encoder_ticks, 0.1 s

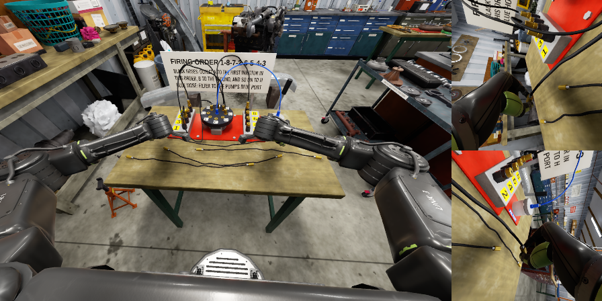R joints 74 30 -85 97 24 -104 55, 556 -210 114, 0 -59 -80, 99 -10 8, 2, tips 15 34 124, 16 58 126, 6 45 62, -10 43 56, -22 41 51. L joints 67 49 -78 100 19 -93 48, 557 354 109, 0 61 -79, -98 -14 -11, 1, tips 14 -36 124, 16 -60 126, 7 -45 62, -10 -43 56, -22 -42 51. Torso joints 456. Base. Head 3 49. Camera 101 5 571, 65 4 -76, 6 -100 0
2885,2384,1082,3151,2319,866,2677,2,15,34,124,16,58,126,6,45,62,-10,43,56,-22,41,51,2812,2601,1164,3190,2265,995,2590,1,14,-36,124,16,-60,126,7,-45,62,-10,-43,56,-22,-42,51,456,0,0,2048,2084,2609

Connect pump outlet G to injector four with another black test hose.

2883,2390,1140,3125,2367,859,2716,0,17,47,120,19,43,120,6,45,63,-10,44,55,-21,41,51,2818,2585,1204,3166,2309,968,2635,0,16,-51,119,18,-45,120,7,-45,62,-10,-44,55,-21,-41,51,456,0,0,2048,2083,2609
